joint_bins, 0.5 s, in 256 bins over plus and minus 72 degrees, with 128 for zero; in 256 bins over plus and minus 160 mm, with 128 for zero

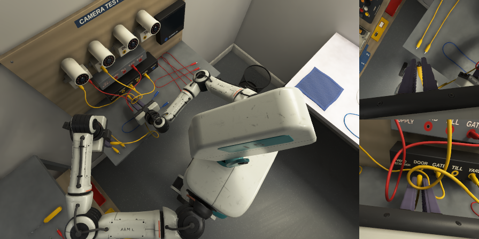R joints 61 16 -92 101 -8 -95 -84, 591 -55 82, 92 -18 -34, -19 -98 0, 13. L joints 96 39 -79 94 96 -104 -90, 482 194 196, 0 0 -100, 56 -83 0, 12. Torso joints 342. Base. Camera 149 198 1038, 16 -30 -94, -82 -57 4

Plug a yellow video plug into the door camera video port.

122 123 120 147 121 103 131 0 128 128 128 128 128 128 128 0 129 128 128 128
